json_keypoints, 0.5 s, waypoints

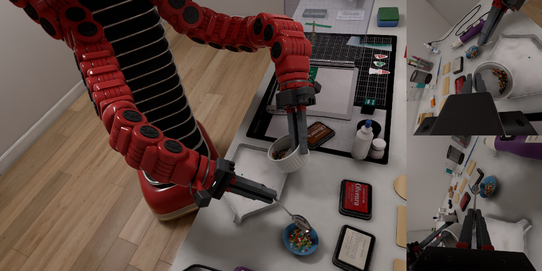R 775 170 75, 44 74 -50, 1 -56 -83, 7. L 714 283 102, 72 -33 -61, -67 -55 -50, 9. Camera 1073 23 646, -68 10 -72, 34 92 -19
{"right": {"points": [721.6, 80.6, 135.4, 774.5, 177.3, 86.2, 774.7, 162.2, 64.0]}, "left": {"points": [626.9, 321.6, 174.8, 704.3, 274.6, 94.7, 723.5, 290.5, 109.1]}}

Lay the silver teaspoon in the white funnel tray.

{"right": {"points": [623.3, 122.2, 146.9, 692.6, 185.8, 71.8, 697.3, 167.8, 63.6]}, "left": {"points": [656.0, 331.1, 165.8, 740.3, 305.9, 83.6, 748.0, 323.7, 88.5]}}
